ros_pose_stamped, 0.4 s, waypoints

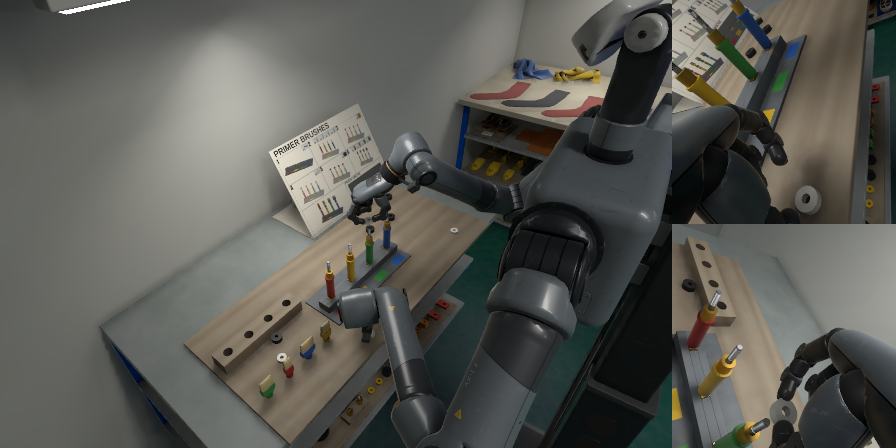R 504 -16 185, 1 0 -100, 82 57 1, 7, tips 17 29 107, 25 61 109, 6 44 66, -13 42 58. L 393 169 38, 0 -2 -100, -56 83 -1, 24, tips 17 -19 107, 26 -74 109, 6 -44 75, -13 -40 67. Camera 38 711 875, 48 -61 -63, -81 -58 -6
right_pose: {position: {x: 0.5039, y: -0.0158, z: 0.1846}, orientation: {x: 0.466, y: 0.885, z: 0.002, w: 0.004}}
right_gripper: {position: 0.0074}
right_thumb: {thumb_x: 0.0169, thumb_y: 0.0287, thumb_z: 0.1073}
right_index: {index_x: 0.0252, index_y: 0.0611, index_z: 0.1090}
right_middle: {middle_x: 0.0056, middle_y: 0.0440, middle_z: 0.0655}
right_ring: {ring_x: -0.0134, ring_y: 0.0415, ring_z: 0.0580}
left_pose: {position: {x: 0.3927, y: 0.1693, z: 0.0375}, orientation: {x: 0.292, y: -0.956, z: 0.007, w: 0.003}}
left_gripper: {position: 0.0236}
left_thumb: {thumb_x: 0.0172, thumb_y: -0.0188, thumb_z: 0.1072}
left_index: {index_x: 0.0264, index_y: -0.0738, index_z: 0.1091}
left_middle: {middle_x: 0.0056, middle_y: -0.0439, middle_z: 0.0749}
left_ring: {ring_x: -0.0131, ring_y: -0.0400, ring_z: 0.0670}

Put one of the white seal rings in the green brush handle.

right_pose: {position: {x: 0.5021, y: -0.0159, z: 0.1710}, orientation: {x: 0.466, y: 0.885, z: 0.002, w: 0.004}}
right_gripper: {position: 0.0000}
right_thumb: {thumb_x: 0.0182, thumb_y: 0.0310, thumb_z: 0.1059}
right_index: {index_x: 0.0252, index_y: 0.0568, index_z: 0.1069}
right_middle: {middle_x: 0.0056, middle_y: 0.0441, middle_z: 0.0663}
right_ring: {ring_x: -0.0133, ring_y: 0.0415, ring_z: 0.0579}
left_pose: {position: {x: 0.3926, y: 0.1691, z: 0.0376}, orientation: {x: 0.292, y: -0.956, z: 0.007, w: 0.003}}
left_gripper: {position: 0.0235}
left_thumb: {thumb_x: 0.0171, thumb_y: -0.0193, thumb_z: 0.1073}
left_index: {index_x: 0.0265, index_y: -0.0741, index_z: 0.1095}
left_middle: {middle_x: 0.0056, middle_y: -0.0439, middle_z: 0.0754}
left_ring: {ring_x: -0.0131, ring_y: -0.0401, ring_z: 0.0663}
